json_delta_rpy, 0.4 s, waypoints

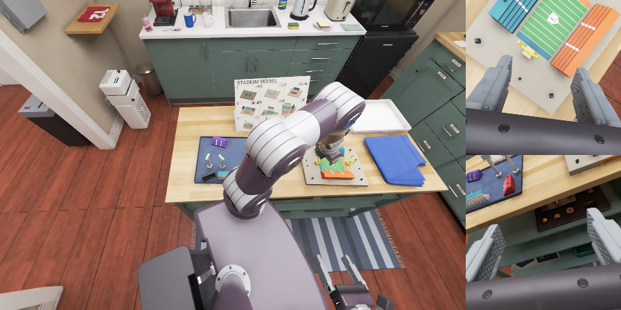R 251 -89 193, 29 87 -39, 90 -38 -19, 94. L 514 252 164, 46 3 -89, 7 -100 1, 68. Base. Head 67 60. Camera -49 45 854, 20 47 -86, 92 -38 0

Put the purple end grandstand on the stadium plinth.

{"right": {"position": {"x": 0.2, "y": -0.6, "z": 0.1}, "rotation": {"roll": -0.2, "pitch": 0.3, "yaw": -0.1}}, "left": {"position": {"x": -78.3, "y": 74.3, "z": -1.7}, "rotation": {"roll": 0.1, "pitch": 4.1, "yaw": 26.9}, "grip": 0.70}, "base": {"forward": 1.0, "left": -0.3, "turn_left": 0.0}, "head": {"pan": -0.1, "tilt": 0.0}}
